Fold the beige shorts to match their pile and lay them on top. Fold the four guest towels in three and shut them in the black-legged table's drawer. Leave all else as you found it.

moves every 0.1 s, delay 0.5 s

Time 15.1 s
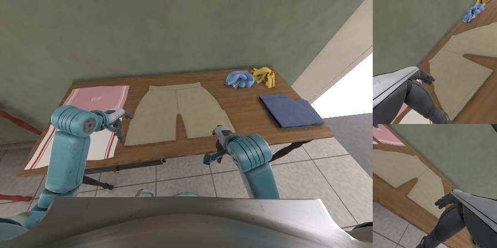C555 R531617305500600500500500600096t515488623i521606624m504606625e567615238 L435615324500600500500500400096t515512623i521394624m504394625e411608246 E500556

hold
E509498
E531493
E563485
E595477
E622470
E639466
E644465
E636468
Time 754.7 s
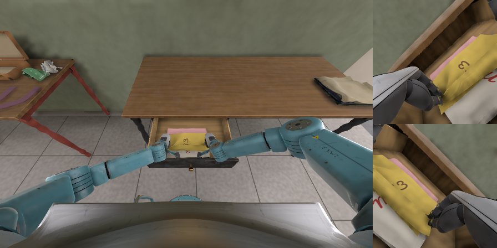C555 R532677337499600509498491600000t514543623i522550625m505543622e583580296 L472677336500600509503509400000t514463624i521453625m505454623e417603268 E500555

R500503499499501500500 L501503499
R499503500 L500503500499500500500
R499503500499500500500 L499504500
R500503499 L499503500e500498503
R501503500 L500503499
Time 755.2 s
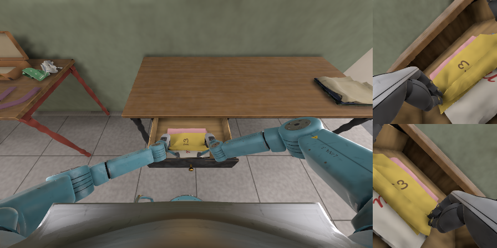C555 R532678337500600508498492600000t514543623i522550625m505543622e582580296 L472678335500600508503508400000t514463624i521453625m505454623e417603268 E500555

R500504500 L500503500
R500504500 L500504499
R500503499 L500503500
R500502500 L500502500
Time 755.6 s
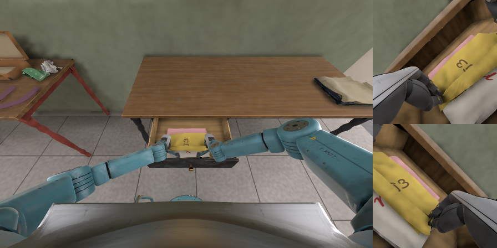C555 R531679336500600507498493600000t514543623i522550625m505543622e582581296 L472679335500600507502507400000t514463624i521452625m505454623e418603268 E500555

R500501500 L500501500
hold
hold
R500500498499500500500t506533482 L500501499499500501500t506465482
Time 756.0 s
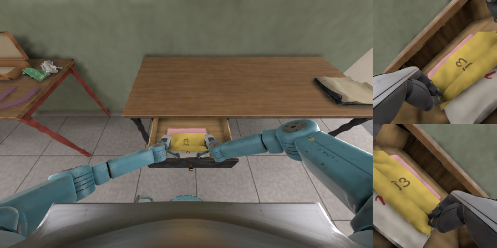C555 R532681336500600507498493600000t514543623i522550625m505543622e581582295 L472680335500600507502507400000t514463624i521452625m505454623e418603269 E500555

R500500497t504520490i497486493m500502499 L500501497t504476490i498513493m500500499
R500500496499500500500t502496499i499508500m499519504 L500500496499501500500t502501499i500490501m499483502
R500500496498500499500t500476501i498521500m499528503 L500500496498500500500t501519501i500474501m499471503
R500500496t500470502i495526499m499532504 L499500497498500500500t501523501i500473500m500474502
R500499497499500500500t500474502i497522499m500519501 L500500497i500479499m500483500
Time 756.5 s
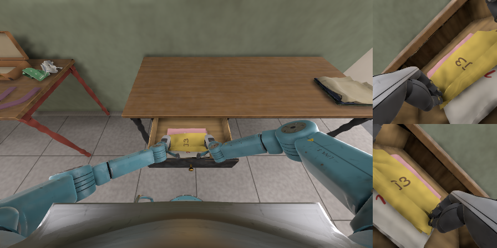C555 R532681336500600507498493600000t514543623i522550625m505543622e581582295 L472681335500600507502507400000t514463624i521452625m505454623e419603269 E500555

R501500497498500500500t500490501i499510500m500508500 L499500497499500500500t500508500i500492500m500494500
R500500497t500499500i500502500 L500500496498500500500i500497500
R500500497499500500500 L500500497
R500500496499500500500i500499500 L500500497499500500500
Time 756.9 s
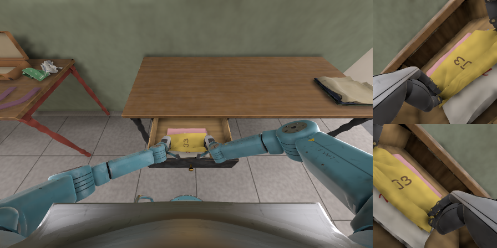C555 R532681334501600504498496600016t515532623i523562626m504563625e581582295 L472681333500600504502504400020t515470624i521437626m504433626e418603268 E500555

R500500496498500500500t500501500 L500500496498500500500i500501500
R500500496 L500500496i500501500
R500500497498500500500 L500500497499500500500
R500500497 L500500497498500500500
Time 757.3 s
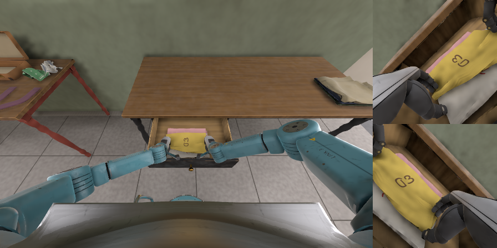C555 R532681333500600503498497600046t515516625i521577625m504576626e582581295 L472681332500600503502503400045t515483624i521423625m504423626e417603268 E500555

R499499497499500500500 L500500496
R499499496499500500500 L500499497499500500500
R500497496 L500497496499500500500
R500495496499500500500e502494504 L500494496
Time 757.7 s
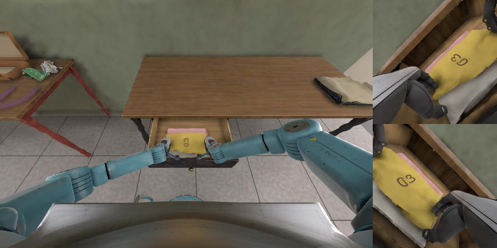C555 R532681331501600501498499600044t515517624i521577625m504576626e582581295 L472681330500600501502501400045t515483624i521424625m504423626e417603268 E500555

R500490497 L500490497
R500485498 L500486498
R500478501501500500500 L500478500501500500500
R500472504502500500500 L500471503502500500500e490492505
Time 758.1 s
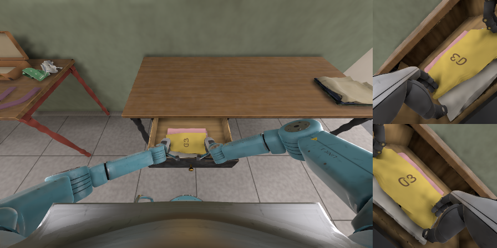C555 R531681330501600499498501600044t515517624i521577625m504576626e583581295 L472681329500600499502499400045t515483624i521424625m504423626e416603267 E500555

R500465506504500500500 L500465507504500500500e489491506
R500464507505500500500 L500464508505500500500e490492505
R500476504504500500500 L500476504504500500500e494495503
R500491502
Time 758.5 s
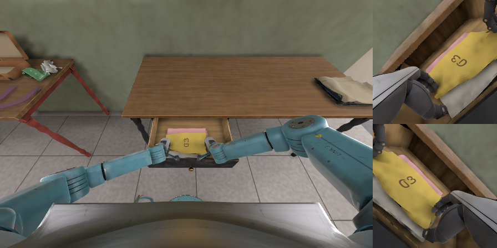C555 R532675328500600498498502600044t515517624i521577625m504576626e586576297 L472675327500600498502498400045t515483624i521424625m504423626e413602267 E500555

hold
hold
hold
R500489500 L500490497t500494500i500506500m500506500
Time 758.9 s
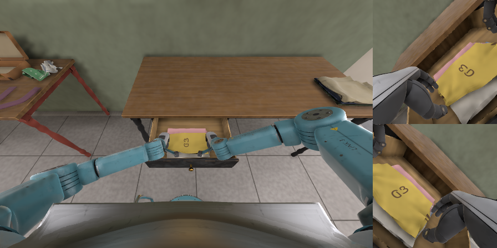C555 R532661331500600504498496600044t515517624i521577625m504576626e590570299 L472662330500600504502504400045t515483624i521424625m504423626e409598269 E500555

R501478499e507485503 L500481492501500500500t500489500i500511500m500512500
R508471498501499500500e515479502 L500478481506502499500t500488500i500512500m500513500
R515470495501498500500e522478497 L500482470511504498500t500489500i500512500m500513500
R518472495e524479494 L500488468514505498500t500490500i500505500m500506500
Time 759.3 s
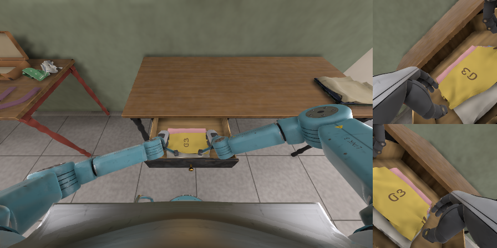C555 R532661331500600505498495600044t515517624i521577625m504576626e590570299 L472661330500600505502505400045t515483624i521424625m504423626e409598269 E500555

R515476495500498500500e521481493 L500493471514506498500t500496500i500505500m500505500
R514479496500498500500e518484493 L500497474514506497500t500498500i500501500
R513478496501499500500 L500498474514506497500t500495498i500506498m500504498
R514477496501499500500e521488487 L501500474515506497500t500498500i500502500m500501500
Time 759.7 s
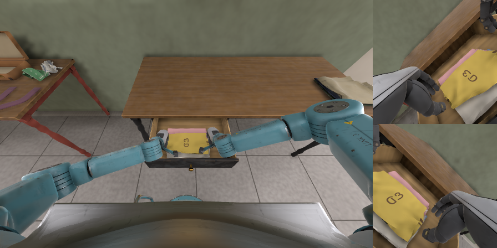C555 R534651331500600506497494600044t515517624i521577625m504576626e596562299 L472653325501599511500511401023t515473625i521435625m504435626e404598264 E500555

R514476496501498500500e523491483 L501502474516506497500
R515477496 L501504475517507497500
R515477496501498500500 L501504476517507497500m500499500
R514477496 L501504478516506497500
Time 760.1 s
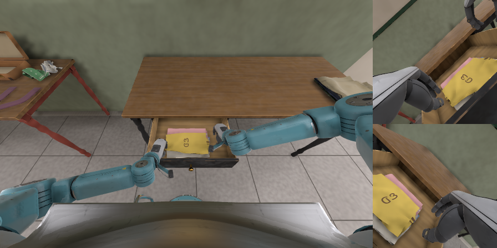C555 R540641329500600507494493600044t515517624i521577625m504576626e605555296 L473650314506595531493531405011t515466625i521440626m504441626e398598254 E500555

R513478496501499500500 L501505481515506497500
R513479496501499500500 L502505483515506497500
R513479497 L501505484515506497500
R514478497500498500500 L501506484516506497500
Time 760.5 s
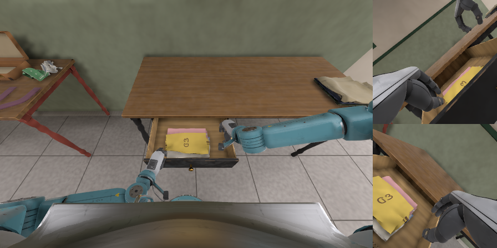C555 R546631327499600508493492599044t515517624i521577625m504576626e614550289 L473651304513585551486553416008t515465625i521442626m504442626e395599244 E500555

R514478496500498500500e515484480 L501507487516506497500
R509485497 L502505492510504498500
hold
R500500500500500500500
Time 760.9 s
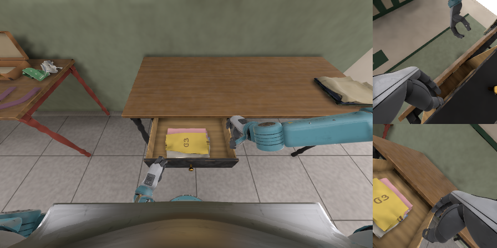C555 R552622326499600510490490599044t515517624i521577625m504576626e621545282 L474652297522571567482570431008t515465625i521442626m504441626e396600240 E500555

hold
hold
R500502500e502508497 L500502500
R500508501e504525493 L500508500e499507497
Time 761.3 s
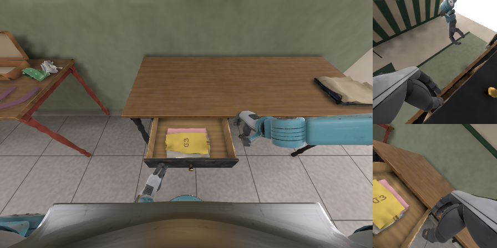C555 R556614325499599510489490599044t515517624i521577625m504576626e625541276 L475654292529557577480582446008t515465625i521442626m504441626e399602239 E500555

R501517501e506540490 L500515500e499516493
R501524500e505547490 L500523500e500522492
R500528500500500500500e504547492 L500527500e502524493
R500527500e502542494 L500527500e502524495
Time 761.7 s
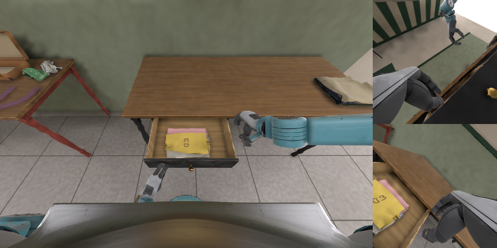C555 R556615325499599510488490599044t515517624i521577625m504576626e626542276 L475654292529558577480582446008t515465625i521442626m504441626e399602239 E500555

R500524500e502537495 L500524500500500500500e501523496
R500521500e502533496 L500521500e499521497
R500520500e502532497 L500520500e499521498
R500521500e501533497 L500521500e499521499
